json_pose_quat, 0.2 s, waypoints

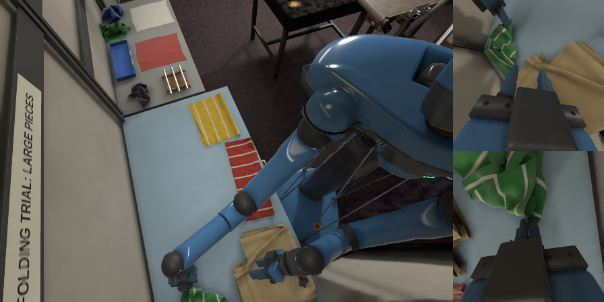R 718 -311 857, 24 25 -94, 72 -70 0, 7. L 523 -134 958, 51 -43 -74, -81 4 -58, 43. Base. Camera 505 -236 1826, -31 -26 -91, -58 81 -4
{"right": {"position": [0.718, -0.311, 0.857], "rotation": [0.068, -0.907, -0.383, -0.163], "gripper": 0.007}, "left": {"position": [0.523, -0.134, 0.958], "rotation": [0.064, -0.597, 0.718, -0.353], "gripper": 0.043}, "base": [0.000, 0.000, 0.000]}

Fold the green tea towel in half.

{"right": {"position": [0.698, -0.321, 0.865], "rotation": [0.071, -0.910, -0.375, -0.164], "gripper": 0.006}, "left": {"position": [0.522, -0.134, 0.958]}, "base": [0.000, 0.000, 0.001]}
